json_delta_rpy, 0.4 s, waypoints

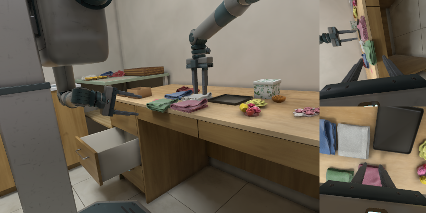R 595 -82 796, 0 0 -100, -4 -100 0, 45. L 332 95 764, 93 -17 -32, -32 5 -95, 75. Base. Camera -164 -670 962, 62 75 -23, 75 -65 -9

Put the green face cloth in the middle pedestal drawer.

{"right": {"position": {"x": -0.1, "y": 0.0, "z": -0.1}}, "left": {"position": {"x": 49.8, "y": -17.6, "z": -9.2}, "rotation": {"roll": 0.0, "pitch": -0.6, "yaw": 7.4}, "grip": 0.56}, "base": {"forward": -0.2, "left": 0.0, "turn_left": 0.0}}
